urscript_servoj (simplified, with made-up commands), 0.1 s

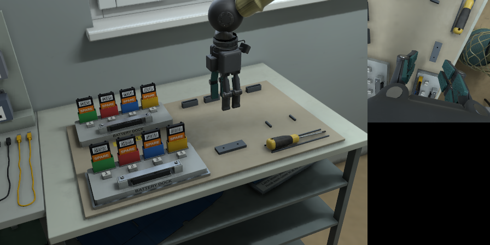R joints 142 24 32 108 134 56 154, 705 -148 168, 0 0 -100, -94 33 0, 60. Torso joints 501. Base. Camera 71 503 667, 66 -52 -54, -64 -76 -5
servoj([2.4735, 0.4239, 0.5521, 1.8824, 2.3324, 0.9750, 2.6842])
rq_move(117)
set_torso([0.501])
set_base([0.000, 0.000, 0.0000])

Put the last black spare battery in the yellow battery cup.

halt
